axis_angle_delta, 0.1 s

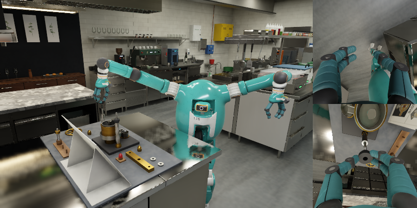R 361 -678 291, -7 -13 -99, 87 -49 0, 24, tips 0 -21 145, 12 19 146, -12 21 147. L 364 385 217, -1 0 -100, 27 -96 0, 40, tips 0 29 145, 12 -28 146, -12 -28 146. Base. Camera 1593 -232 658, -95 -7 -30, -8 100 0

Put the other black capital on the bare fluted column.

right position: 0.2 0.2 -0.3; rotation: -0.71 -0.71 0.00 2.5; gripper: 0.9; thumb: 0.0 1.9 -0.7; index: 0.0 -1.3 -0.5; middle: 0.0 -1.6 -0.5
left position: 0.0 0.0 0.0; gripper: 4.0; thumb: 0.0 0.0 0.0; index: 0.0 0.0 0.0; middle: 0.0 0.0 0.0
base: 0.0 0.0 0.0
